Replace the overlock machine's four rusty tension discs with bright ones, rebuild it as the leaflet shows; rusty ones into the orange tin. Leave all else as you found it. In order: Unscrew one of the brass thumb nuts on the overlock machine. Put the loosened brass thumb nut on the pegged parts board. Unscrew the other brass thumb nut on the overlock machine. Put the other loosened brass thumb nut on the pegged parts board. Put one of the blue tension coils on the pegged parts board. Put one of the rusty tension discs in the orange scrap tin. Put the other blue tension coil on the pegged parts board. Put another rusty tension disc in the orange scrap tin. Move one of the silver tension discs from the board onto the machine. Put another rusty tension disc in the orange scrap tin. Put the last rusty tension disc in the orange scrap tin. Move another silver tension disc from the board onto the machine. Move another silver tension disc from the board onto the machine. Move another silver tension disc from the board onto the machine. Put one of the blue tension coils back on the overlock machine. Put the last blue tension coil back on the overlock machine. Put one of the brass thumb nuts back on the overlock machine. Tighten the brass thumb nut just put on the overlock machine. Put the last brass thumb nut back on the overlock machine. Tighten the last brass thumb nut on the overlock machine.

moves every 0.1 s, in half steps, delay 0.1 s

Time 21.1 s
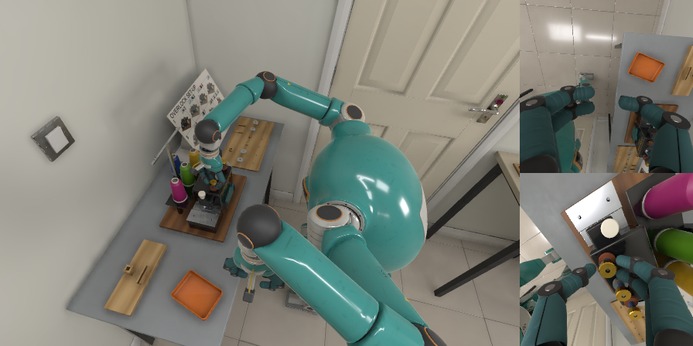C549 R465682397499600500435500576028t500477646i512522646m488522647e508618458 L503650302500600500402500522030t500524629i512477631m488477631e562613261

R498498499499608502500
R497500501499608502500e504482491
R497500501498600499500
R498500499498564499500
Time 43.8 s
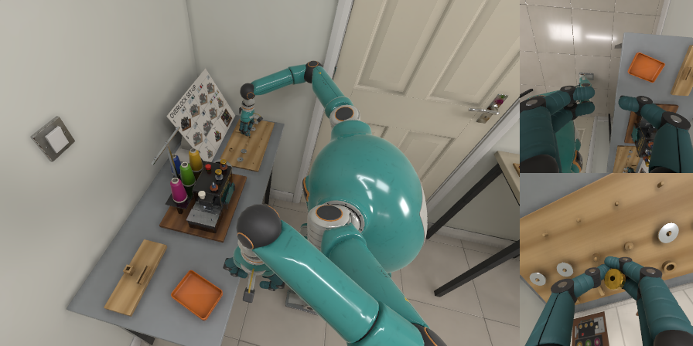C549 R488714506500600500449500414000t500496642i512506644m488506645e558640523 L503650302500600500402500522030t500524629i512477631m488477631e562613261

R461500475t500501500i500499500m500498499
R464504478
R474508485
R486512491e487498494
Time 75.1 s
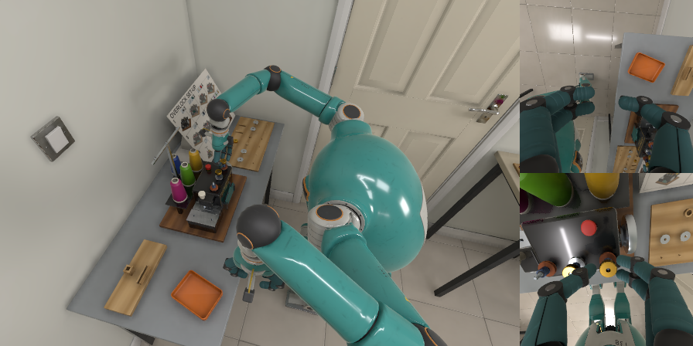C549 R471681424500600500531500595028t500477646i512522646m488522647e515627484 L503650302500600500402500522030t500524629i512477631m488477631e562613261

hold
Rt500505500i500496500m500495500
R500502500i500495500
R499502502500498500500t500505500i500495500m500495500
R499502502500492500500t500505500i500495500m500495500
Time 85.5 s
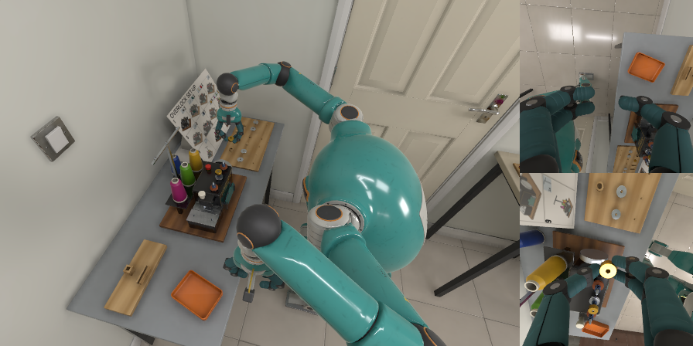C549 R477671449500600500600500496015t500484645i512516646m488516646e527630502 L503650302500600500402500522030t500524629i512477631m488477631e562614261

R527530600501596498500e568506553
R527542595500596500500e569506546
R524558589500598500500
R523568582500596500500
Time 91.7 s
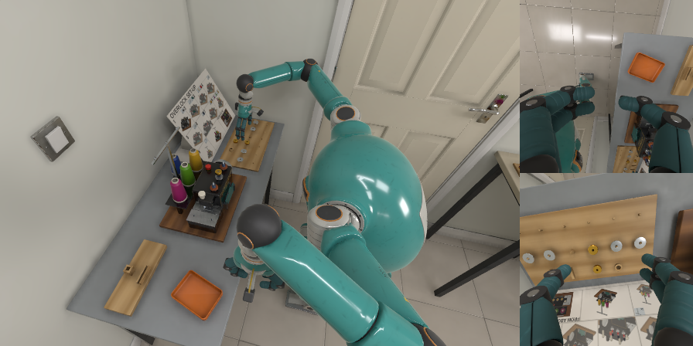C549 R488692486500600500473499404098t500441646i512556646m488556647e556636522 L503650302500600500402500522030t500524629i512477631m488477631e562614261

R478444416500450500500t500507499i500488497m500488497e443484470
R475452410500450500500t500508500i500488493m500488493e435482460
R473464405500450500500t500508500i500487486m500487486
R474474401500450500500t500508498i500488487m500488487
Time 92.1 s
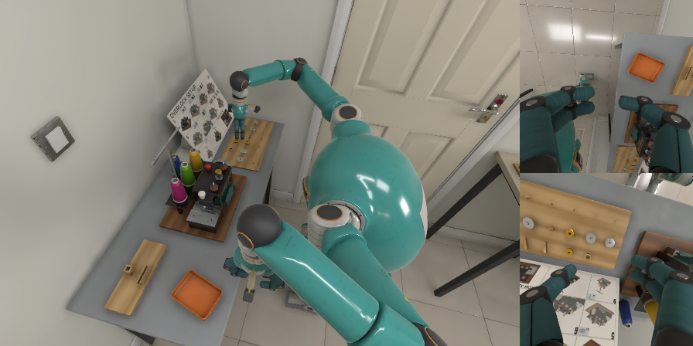C549 R482680464499600500516500401070t500450646i512537639m488537639e539632512 L503650302500600500402500522030t500524629i512477631m488477631e562613261

R474480401500452500500t500509494i500489491m500490491
R473486400500452500500t500509491i500490497m500490497
R471492399500450500500t500511487i500489499m500489499e433494432
R472496398500450500500t500511489i500493500m500493500
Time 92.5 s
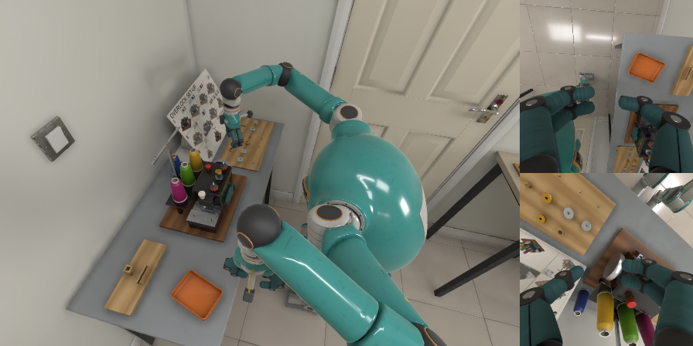C549 R477676443500600500552500414043t500463636i512524631m488524631e524632499 L503650302500600500402500522030t500524629i512477631m488477631e562613261

R473500398500450500500t500509494i500495500m500495500
R473502400499450502500t500507498i500496500m500496500
R471502399501450503500t500506500
R473504400501452503500t500506500e458498413
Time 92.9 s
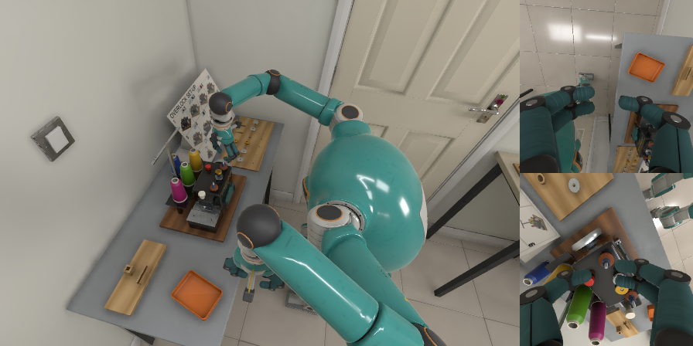C549 R471676423500600500577500436028t500473630i512518631m488518631e514632486 L503650302500600500402500522030t500524629i512477631m488477631e562613261

R474504401500452500500t500507500e464494409
R475502408500452500500
R480502426499458502500t500500499
R487502449499468502500t500502498i500497499m500497499
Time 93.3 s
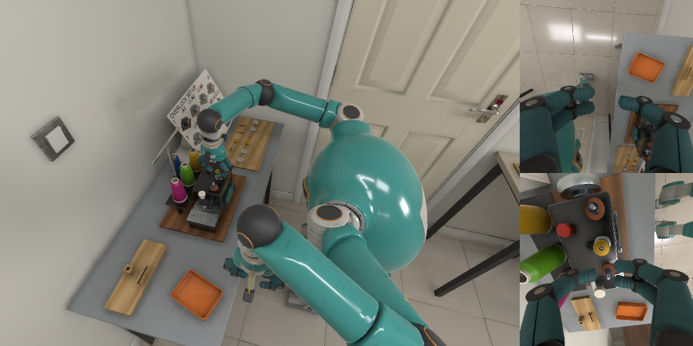C549 R466677402500600500595500468020t500480630i512517630m488517631e506632466 L503650302500600500402500522030t500524629i512477631m488477631e562613261

R494500475499482502500t500502500i500499500m500499500
Rt500503499i500498499m500498499
Rt500501501i500501501m500501501
R499500502
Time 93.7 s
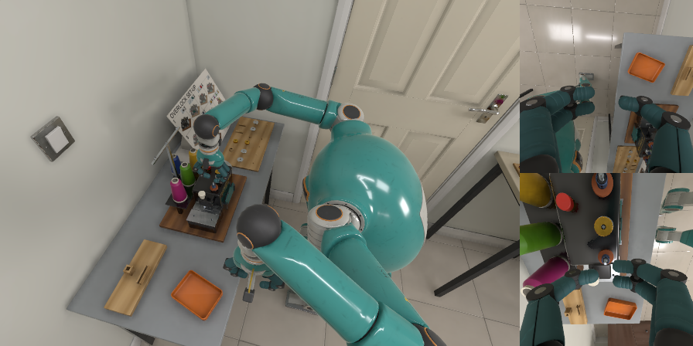C549 R465677397499600500598501479017t500482629i512516630m488516630e505632459 L503650302500600500402500522030t500524629i512477631m488477631e562613261

R497502501t500500501
R497514501i500501500m500501500
R496528503
R496538503500502500500
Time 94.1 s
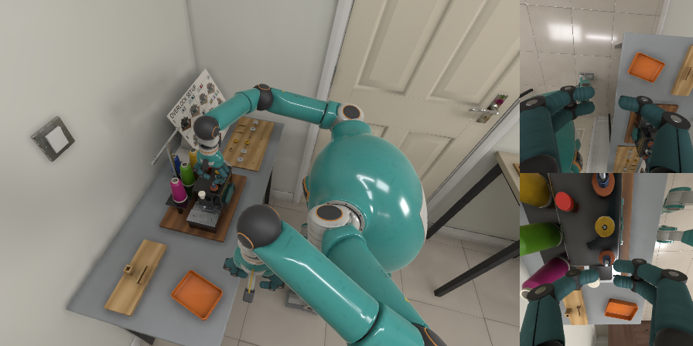C549 R464680398499600500598501479018t500482630i512517631m488517631e505634460 L503650302500600500402500522030t500524629i512477631m488477631e562613261

R497542501
R498536499
R500524500
R500514500501500498500
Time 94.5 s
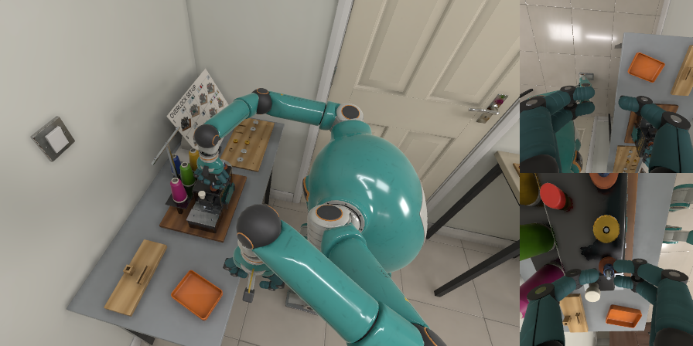C549 R464688398499600500598500478018t500482630i512517631m488517631e504638460 L503650302500600500402500522030t500524629i512477631m488477631e562613261

R500508500
hold
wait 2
Rt500505500i500495500m500495500
hold
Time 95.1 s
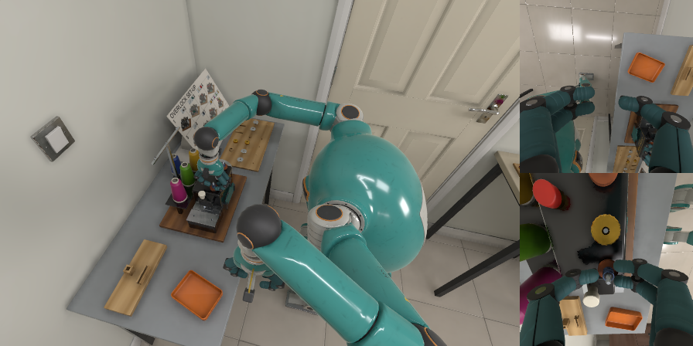C549 R464689398500600500597500478018t500482630i512517631m488517631e504639460 L503650302500600500402500522030t500524629i512477631m488477631e562613261

Rt500505500i500495500m500495500
Rt500504500i500495500m500495500
R502500501500498500500t500503500i500495500m500495500
Rt500498500i500498500m500500499
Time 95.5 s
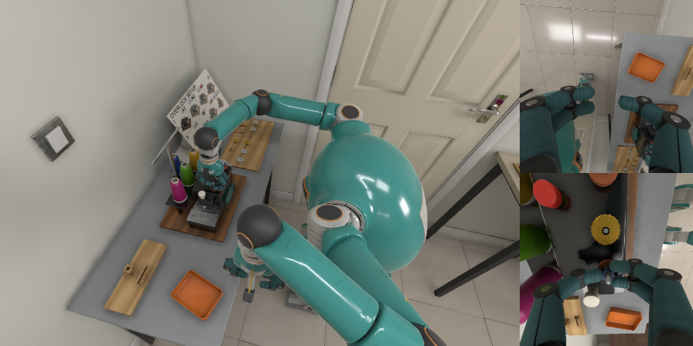C549 R464689398500600500598500478006t500487630i512511631m488511631e504639460 L503650302500600500402500522030t500524629i512477631m488477631e562613261

Rt500501498i500499498m500498498
R500500500t500504496i500498497m500497497 L498500504
R500496500t500507496i500496498m500495498 L492500521
R500492500t500505497 L484500543
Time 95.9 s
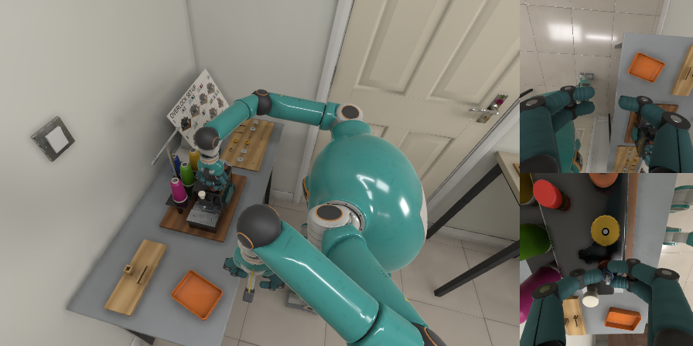C549 R464689398500600500598500479005t500488628i512509630m488510630e504639460 L503650303500600500402500521030t500524629i512477631m488477631e561613261

R500482500t500505498m500495498 L472504571
R500474500e503478499 L464512589
R500468500i500496498m500494497 L460522596e354516507
R499466502t500505498 L462528597e334544518
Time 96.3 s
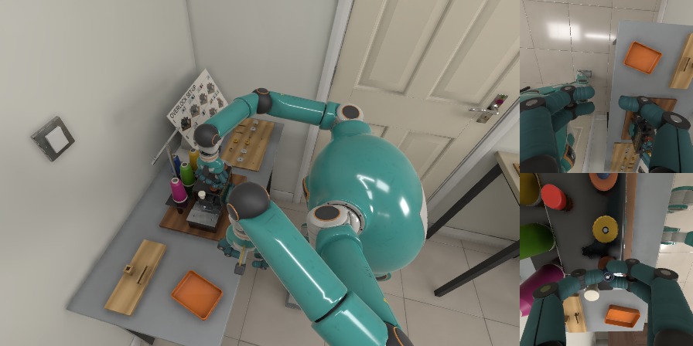C549 R464684398500600500598500479004t500488628i512509630m488510630e505635460 L497652319500600499402500521030t500524629i512477631m488477631e536613262

R505464509 L466528590503500499500
R511464519 L468526580e344580547
R522470537 L468526580e365568564
R538482565 L466530590e387540579
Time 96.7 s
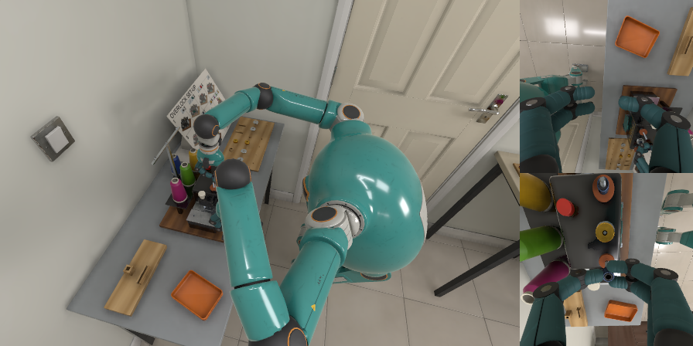C549 R466676401500600500598500479004t500488629i512509630m488510630e506631464 L489658338500600500402500522030t500524629i512477631m488477631e502628272

R548494585 L464532598e408516585
R551500591 L463532600e428500581
R552502590499500497500 L462532597e438500583
R553504588 L460532596e446500585
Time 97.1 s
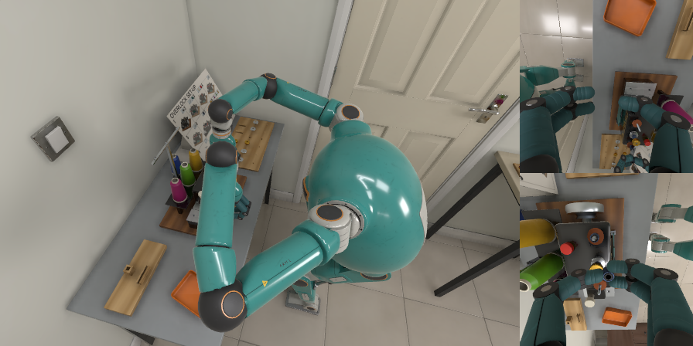C549 R476675419499600500598501479004t500488629i512509630m488510630e514632485 L481665359500600500402500522030t500524629i512477631m488477631e484630290

R552510590 L462532597e451506587
R550520589 L463532595e457512588
R548530585 L461532594
R546542580 L461532594
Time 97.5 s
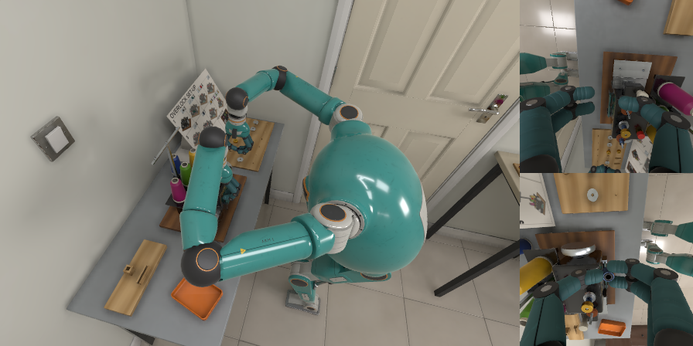C549 R487678439500600500598500479004t500488629i512509630m488510630e527635503 L472672380501600500402501522030t500524629i512477631m488477631e474632310

R543554576 L466528584
R541564571501502498500 L474520563
R538572565 L484512539
R533578556e563520539 L493506514
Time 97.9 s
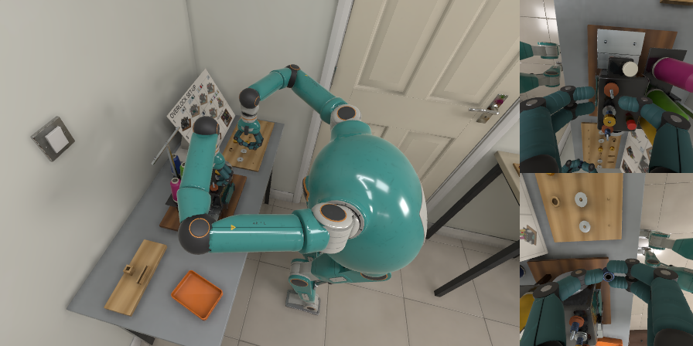C549 R495689453500600500598500478004t500488629i512509630m488510630e539639513 L466677395501600500402501522030t500524629i512477631m488477631e470635322

R531582551
R528582547500500500500 L501500498500500500500
R525576541 L500500500
R518556531
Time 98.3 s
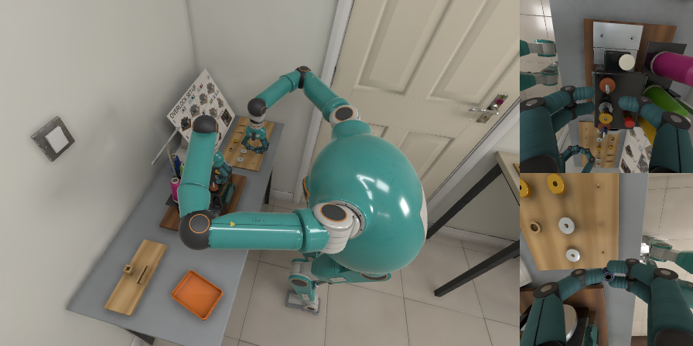C549 R503709466501600500597499478004t500488629i512509630m488510630e554646522 L465678397500600500402500522030t500524629i512477631m488477631e470635324

R511534519
R505514509
hold
R500500500
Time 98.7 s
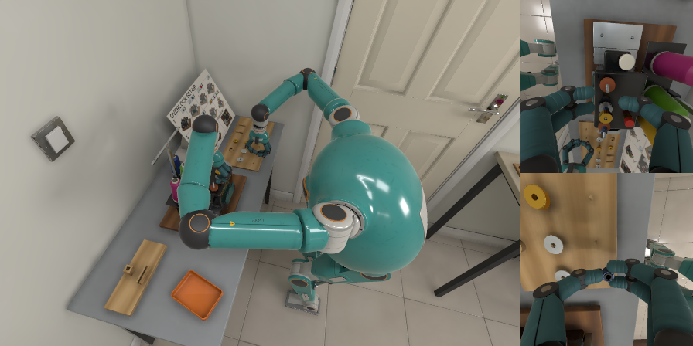C549 R505715470500600500597500478004t500488629i512509630m488510630e556647523 L465678397500600500402500522030t500524629i512477631m488477631e470635324

hold
R500506500 L500508500
R499516502 L499522502
R498526504 L496536503
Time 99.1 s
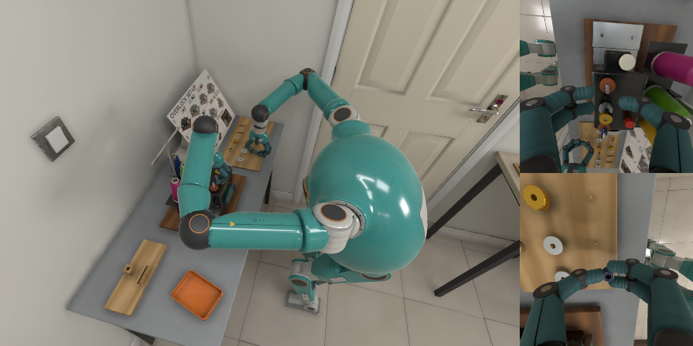C549 R505717470500600500597500478004t500488629i512509630m488510630e556648523 L465680397500600500402500522030t500524629i512477631m488477631e470637324

R498534504 L496546503
R499534502 L499546502
R500528500 L499534502
R500520500 L500522500
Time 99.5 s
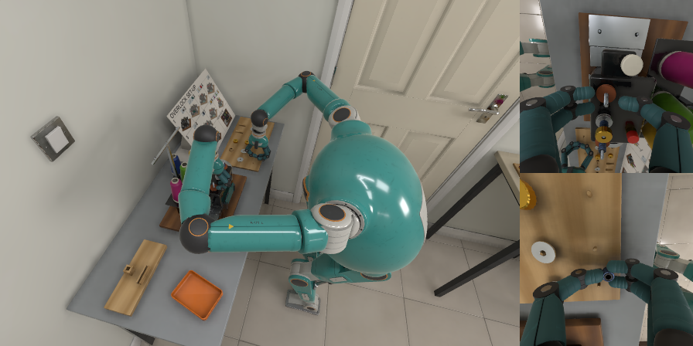C549 R504724470501600500597499478004t500488629i512509630m488510630e556651522 L465689398501600500402501522030t500524629i512477631m488477631e470641324

R500512500 L500512500499500502500
R500506500 L500506500
hold
hold
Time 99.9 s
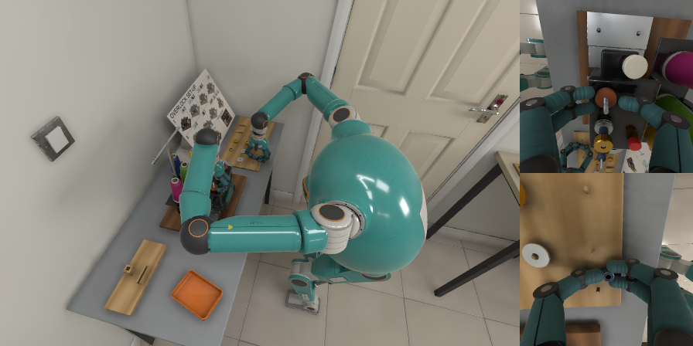C549 R504725470500600500597500478004t500488629i512509630m488510630e556652522 L465691398500600500402500522030t500524629i512477631m488477631e470642324

Rt500504498m500495497 Lt500498500i500504500m500504500
R500502500t500502499i500499499m500498499 Lt500496500i500505500m500505500
Rt500499500i500501500m500501500 L500502500t500496500i500505500m500505500
Rt500498500i500502500m500502500 L500502500500498500500t500496500i500505500m500505500
Rt500497500i500503500m500503500 Lt500497500i500505500m500505500
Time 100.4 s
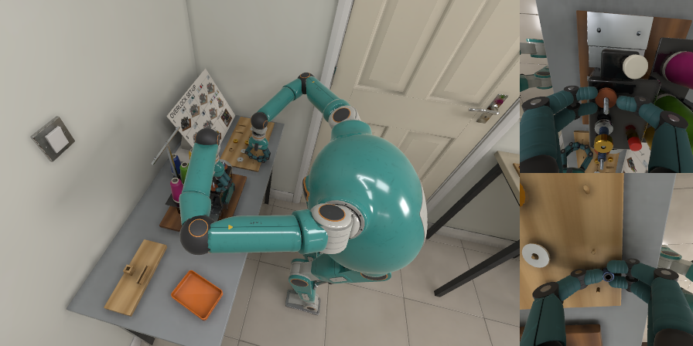C549 R504725470500600500597500477006t500487629i512510630m488511631e556652522 L465691398500600500402500521021t500521630i512482631m488482631e470642324

R500498500t500496500i500505500m500504500 Lt500501500i500501500m500501500
R500492500t500495500i500507500m500506500 Lt500499498i500502498m500502498
R500482500t500497500m500504500 L500502500t500498498
R500468500 Lt500496499i500503499m500503499
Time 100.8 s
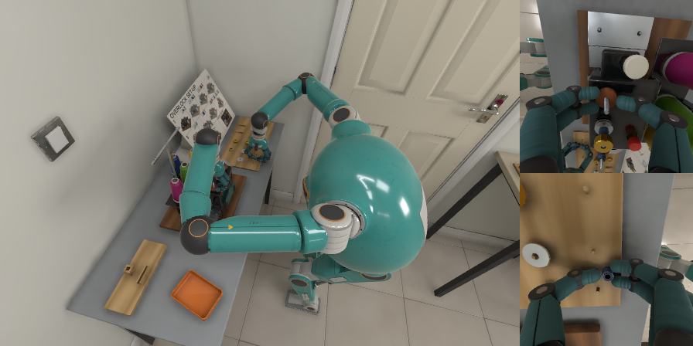C549 R504725470500600500597500478014t500483629i512514630m488515630e556652522 L465691398500600500402500521020t500521630i512484631m488483631e470642324

R498454499 Lt500496499
R495440493e499468502 L500496500
R488430488500504500500e490466497 L500492500m500503499
R484420479500506500500e477468489 L500484500
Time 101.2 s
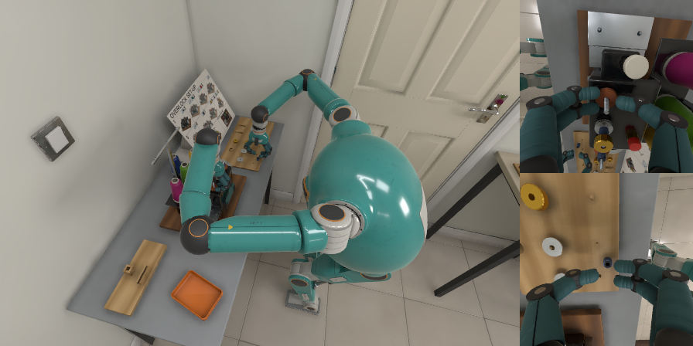C549 R504713469500600500597500477018t500482629i512517630m488517631e555645522 L465690398500600500402500521019t500521630i512484631m488484631e470642324

R477410469500508500500 L500474500
R473408465500508500500 L500466500
R472412462500508500500 L500466500
R463422453500508500500 L500464500
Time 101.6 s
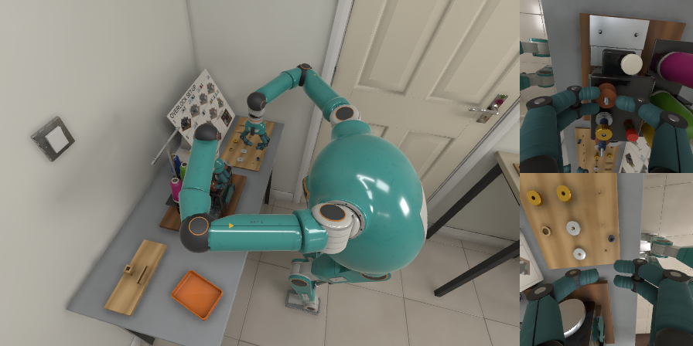C549 R499694463500600500596500472018t500482629i512517630m488517631e547639518 L465684398500600500402500521019t500521630i512484631m488484631e470638324

R455434441500506500500 L500464496
R449450431500506500500 L499468475500502500500
R443462424500508500500e423482438 L497474450500504500500
R443476421500508500500e425486430 L497484423500508500500
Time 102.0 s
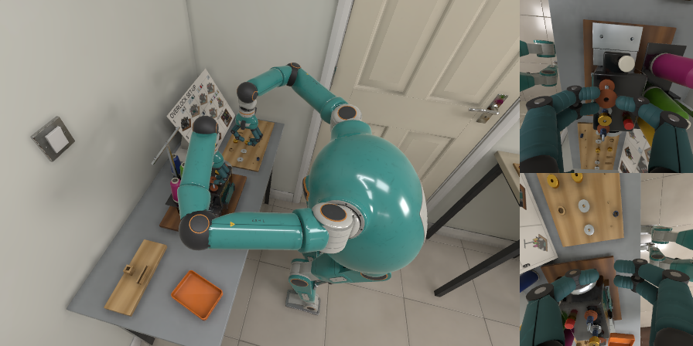C549 R489680449500600500594500467018t500482629i512517630m488517631e531635506 L465677394499600500402500522019t500521630i512484631m488484631e471635320

R441484420500508500500e429490426 L497494401501510498500
R440492422500508500500e438490426 L497500392501510498500t500495498i500504498m500505498
R444498427499508502500 L497504392498510499500
R457500442501506503500 L496504394500510500500t500494497i500505498
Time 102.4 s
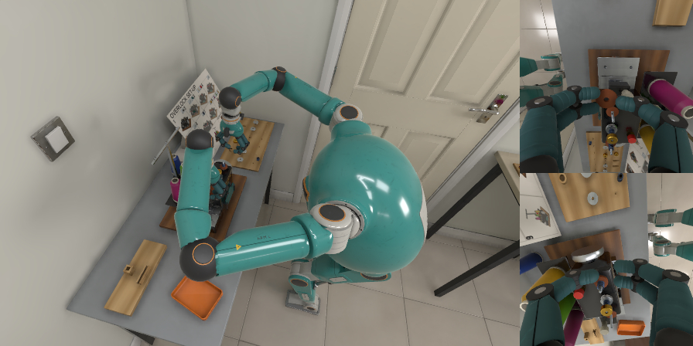C549 R478677434501600500592499462018t500482629i512517630m488517631e519633494 L464676376500600500404500528019t500521630i512484631m488484631e476635304

R472502462 L496512394500510500500e559490404
R485500480499502502500 L496524394498510499500t500492496i500505498m500506497e565488411
L496534398498510499500e570486420
L497546405498510499500
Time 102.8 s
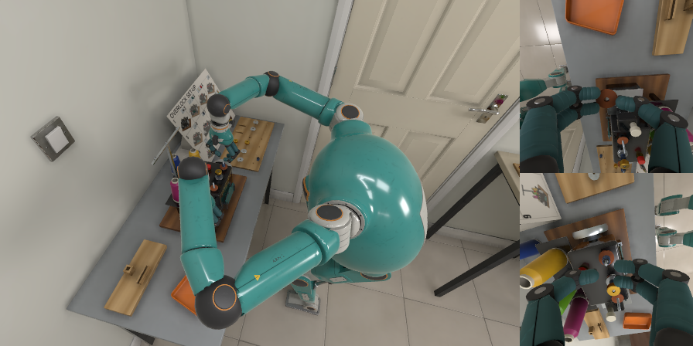C549 R471677424500600500591500459018t500482629i512517630m488517631e513633484 L463679352500600500406500535019t500521630i512484631m488484631e489633283

L497556410499512502500
L496566416499512502500
L497576423500510500500
L497580432500510500500
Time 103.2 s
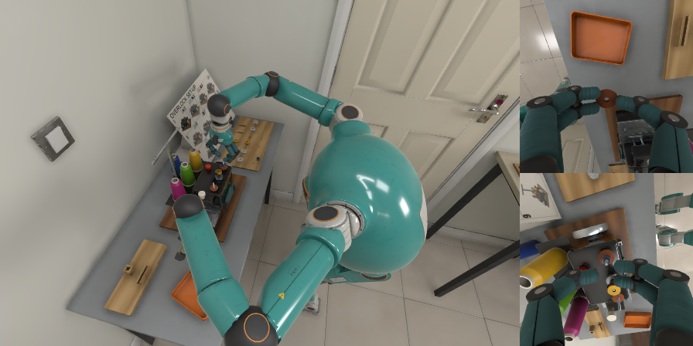C549 R471677424500600500591500459018t500482629i512517630m488517631e513633484 L463693330500600500410500544019t500520630i512484631m488484631e506630268

L496578438500510500500
L498562453499508502500
L500542469499506502500
L499522484
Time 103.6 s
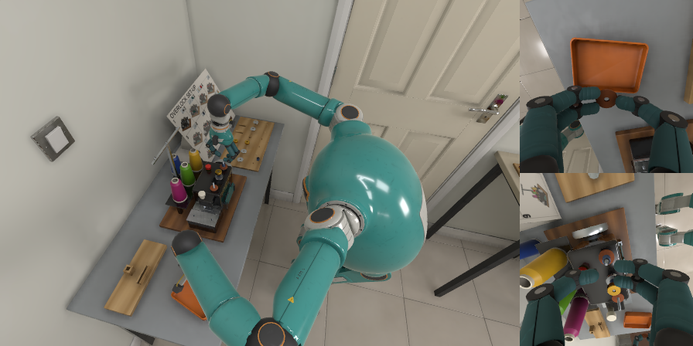C549 R471677424500600500591500459018t500482629i512517630m488517631e513633484 L462708319500600500413500550019t500520630i512484631m488484631e511629265

hold
L500500500
hold
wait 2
R498514499 L498512504
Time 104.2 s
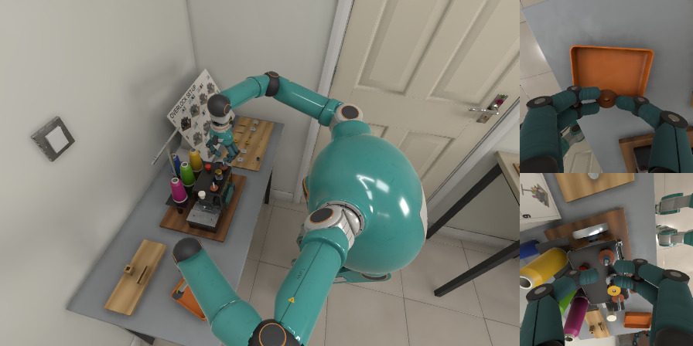C549 R471677424500600500591500459018t500482629i512517630m488517631e513633484 L462710317500600500414500550019t500520630i512484631m488484631e511629265

R497528501 L496526505
R497538501 L493540505
R497538501 L495550506500498500500
R500534500 L498552504
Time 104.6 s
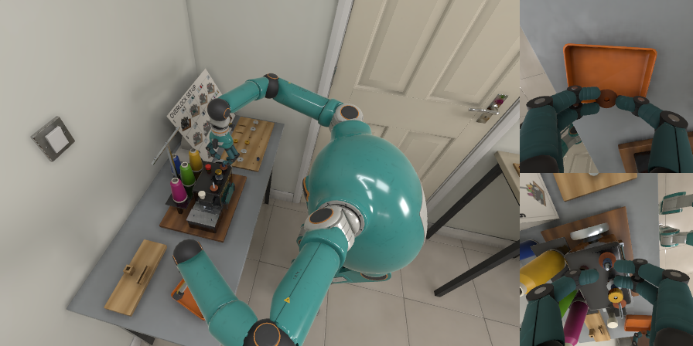C549 R470684424500600500591500459018t500482629i512517630m488517631e513637485 L461717318500600500413500550019t500520630i512484631m488484631e508633266

R500524500 L500546500
R500516500501500498500 L500534500500500500500
R500508500 L500524500
L500514500
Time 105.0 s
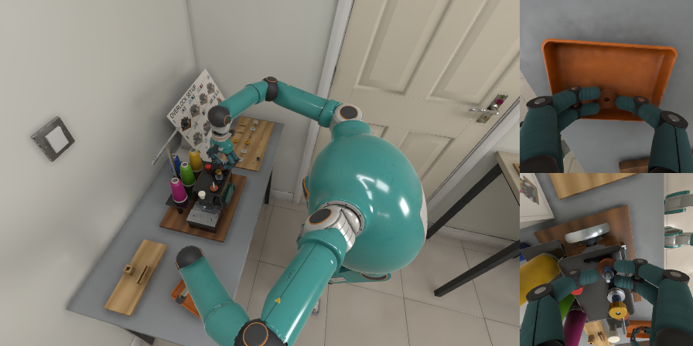C549 R470688424500600500591500458018t500482629i512517630m488517631e513639485 L461726319500600500413500549019t500520630i512484631m488484631e506637267

L500508500
hold
hold
hold
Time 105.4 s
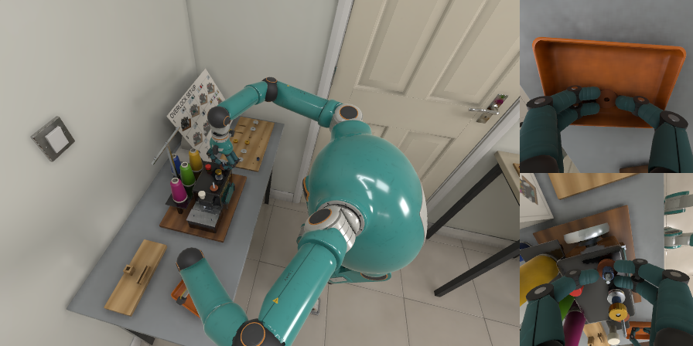C549 R470689425500600500591500458018t500482629i512517630m488517631e513639485 L461727319500600500413500549019t500520630i512484631m488484631e505637267

Rt500506500i500496500m500495500 Lt500496498i500503499m500503499
Lt500499500i500501500m500501500
R500502500i500496500m500495500 Lt500502500i500498500m500498500
Rt500503500i500496500m500495500 Lt500503500i500497500m500497500
R502500501500498500500i500496500m500495500 L500492500t500504500i500495500m500495500
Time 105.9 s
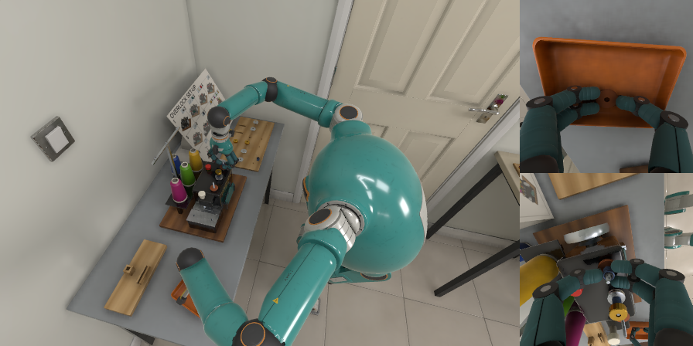C549 R470689425500600500591500458007t500487629i512513630m488511631e513639485 L461727319500600500413500549022t500522630i512483631m488483631e505637267

Rt500498500i500496500m500499500 L500482500i500494500m500494500
Rt500499500i500500501m500499499 L500468500
Rt500502498i500499499m500498498 L499454502501498498500
R500496500t500505497i500498498m500496498 L500442509
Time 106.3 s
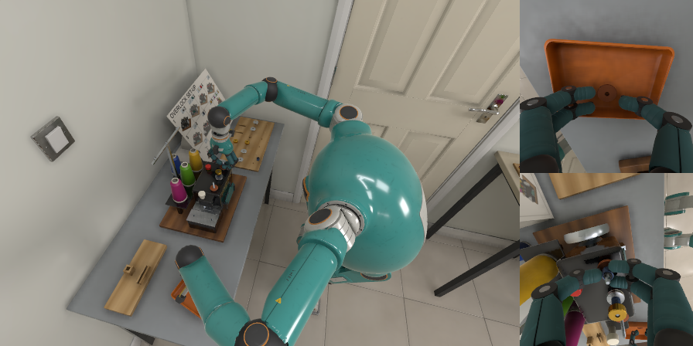C549 R470689425500600500591500459007t500486629i512511631m488510630e513639485 L461720319500600500413500549030t500525630i512478631m488477631e507634266

R500492500 L501432521500496500500t500499500
R500482500t500504499i500497499 L501422534500492500500
R500474500 L502418546498492499500
R500468500 L502416552500492500500e475496519
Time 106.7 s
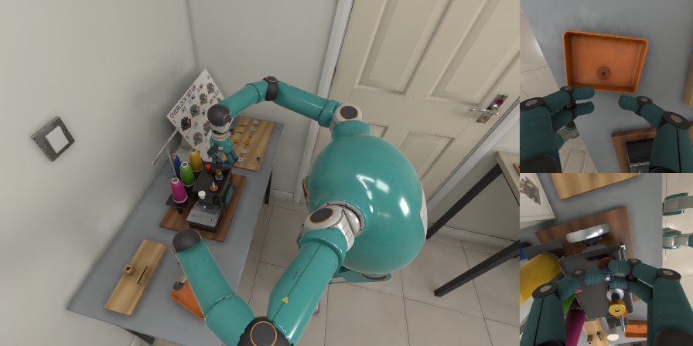C549 R470685425500600500591500459005t500488629i512511630m488509630e513638485 L462704326500600500411500545030t500524630i512477631m488477631e506632267

R501466503m500496498 L503416555501492498500e472494522
R509460513500498500500 L504422562501492498500
R519458529 L504432571500492500500
R535472557500496500500e538480554 L503442581500490500500
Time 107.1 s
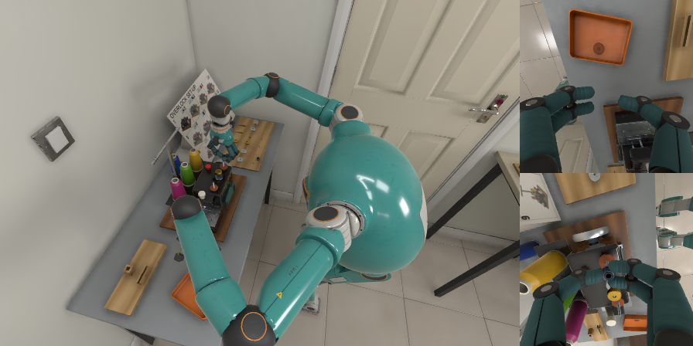C549 R472678427500600500592500460004t500488629i512511631m488509630e514635485 L462689337500600500408500540030t500524630i512477631m488477631e501631271

R549490579500494500500 L504454589501490498500
R555498589498494499500 L505466596500492500500
R557502590498494499500 L506476598500492500500
R557508590501492498500t500504498i500495498m500495498 L505484600500492500500
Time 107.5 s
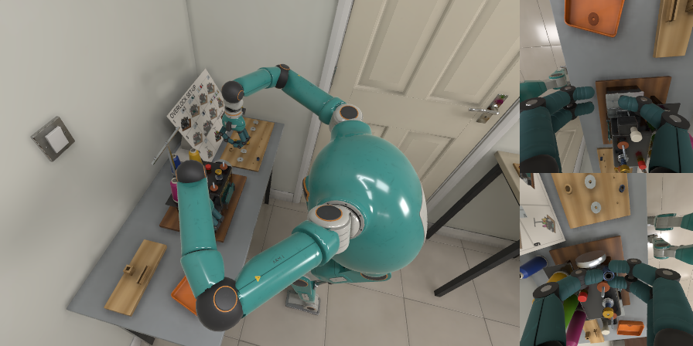C549 R484675446500600500593500464004t500488629i512511631m488509630e529633504 L463679359500600500406500533030t500524630i512477631m488477631e484635289

R556518587501492498500i500496498m500496498 L505492600500492500500
R551534582501494498500 L505498600500492500500e457502588
R549548579501494498500 L505500600500492500500e465498592
R547560574500494500500 L506502598500492500500e472498591
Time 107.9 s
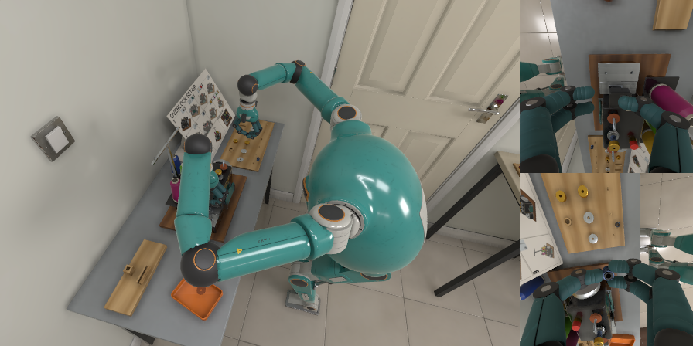C549 R495682465500600500595500469004t500488629i512511631m488509631e546636517 L464677381501600499404501527030t500524630i512477631m488477631e474635309

R541570566500494500500 L505504591502492501500
R537580558500494500500 L504504571502492501500
R532586549500494500500 L502504547
R529586545500494500500 L501500525502498501500
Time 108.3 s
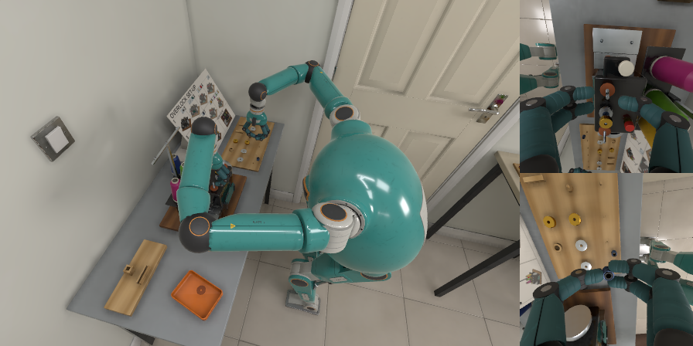C549 R502697477500600500596500473004t500488629i512511631m488509631e559638523 L465678396501600499403501522030t500524630i512477631m488477631e470636322

R527584540500494500500
R521568530500494500500
R513544519500496500500e513504502
R506522512e504498500
